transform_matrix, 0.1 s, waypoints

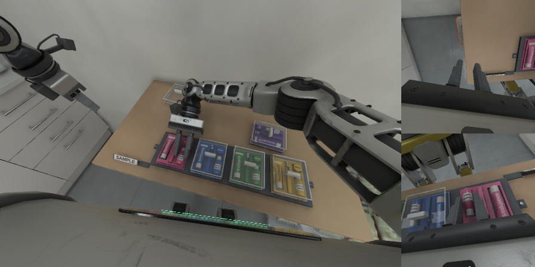R 294 95 24, -81 11 -58, 14 99 0, 24. L 367 378 137, 16 -7 -98, -42 -91 0, 24. Base. Head 7 56. Camera 110 8 430, 55 7 -83, 12 -99 0
right matrix: -0.570 0.140 -0.810 0.294 0.081 0.990 0.114 0.095 0.818 0.000 -0.576 0.024; gripper: 0.024
left matrix: 0.892 -0.424 0.160 0.367 -0.418 -0.906 -0.072 0.378 0.175 -0.003 -0.985 0.137; gripper: 0.024
base: 0.000 0.000 0.000
head: 0.119 0.985

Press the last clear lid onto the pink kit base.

right matrix: -0.570 0.140 -0.810 0.294 0.080 0.990 0.115 0.095 0.818 0.001 -0.576 0.024
left matrix: 0.893 -0.424 0.152 0.367 -0.417 -0.906 -0.073 0.377 0.168 0.002 -0.986 0.138
head: 0.114 0.975
